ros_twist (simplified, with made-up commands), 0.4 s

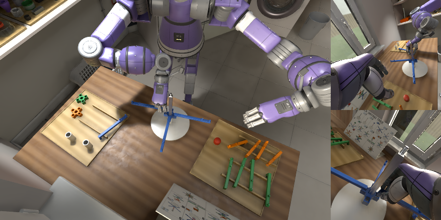R 409 -23 148, 4 8 -100, 100 -9 3, 7, tips 15 35 124, 24 57 125, 7 57 125, -10 43 55. L 499 318 320, -16 -20 -97, -47 88 -11, 45, tips 15 -17 124, 21 -77 125, 4 -77 125, -12 -78 122. Base. Camera 871 60 918, -51 -8 -86, -15 99 -1

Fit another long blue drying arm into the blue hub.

right_twist: {linear: {x: 0.000, y: -0.002, z: -0.010}, angular: {x: 0.00, y: 0.00, z: -0.05}}
right_gripper: {position: 0.000}
right_thumb: {thumb_x: 0.000, thumb_y: 0.000, thumb_z: 0.000}
right_index: {index_x: 0.000, index_y: 0.000, index_z: 0.000}
right_middle: {middle_x: 0.000, middle_y: 0.000, middle_z: 0.000}
right_ring: {ring_x: 0.000, ring_y: 0.000, ring_z: 0.000}
left_twist: {linear: {x: 0.000, y: 0.000, z: 0.000}, angular: {x: 0.00, y: 0.00, z: 0.00}}
left_gripper: {position: 0.045}
left_thumb: {thumb_x: 0.000, thumb_y: 0.000, thumb_z: 0.000}
left_index: {index_x: 0.000, index_y: 0.000, index_z: 0.000}
left_middle: {middle_x: 0.000, middle_y: 0.000, middle_z: 0.000}
left_ring: {ring_x: 0.000, ring_y: 0.000, ring_z: 0.000}
cmd_vel: {linear: {x: 0.000, y: 0.000}, angular: {z: 0.000}}
